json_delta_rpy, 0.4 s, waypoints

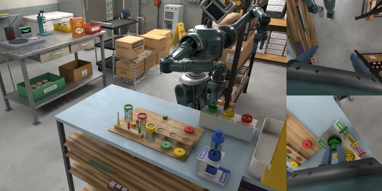R 371 -359 173, -1 -1 -100, 21 98 -1, 17. L 304 246 351, 0 0 -100, -1 100 0, 110. Base. Camera 1022 -1518 861, -66 59 -47, 66 75 1

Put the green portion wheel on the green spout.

{"right": {"position": {"x": -0.5, "y": 0.2, "z": -5.1}, "rotation": {"roll": 0.4, "pitch": -0.6, "yaw": -0.1}, "grip": 0.13}, "left": {"position": {"x": -0.5, "y": 0.0, "z": 0.1}}, "base": {"forward": -0.2, "left": 0.0, "turn_left": 0.0}}
